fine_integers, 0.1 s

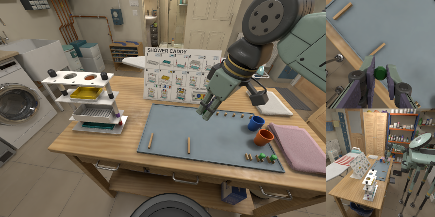R 537 -81 226, 16 18 -97, 76 -65 1, 15. Base. Head 8 42. Camera 238 12 493, 73 10 -67, 14 -99 0
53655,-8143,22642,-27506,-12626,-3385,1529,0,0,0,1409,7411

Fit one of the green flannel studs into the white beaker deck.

54127,-2925,23942,-27241,-12926,-3392,906,3,-1,-1,1420,7405
